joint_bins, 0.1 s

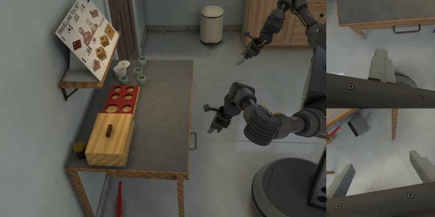R joints 130 41 -118 139 -70 -16 4, 498 -269 936, 57 0 -82, 0 -100 0, 98. L joints 134 51 -123 129 -69 -2 -16, 497 341 935, 43 0 -90, 0 -100 0, 0. Torso joints 584. Base. Camera 219 1386 2083, 32 -66 -68, -92 -39 -6

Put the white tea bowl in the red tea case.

129 128 128 130 127 128 130 226 129 129 128 130 127 128 129 8 128 138 128 120
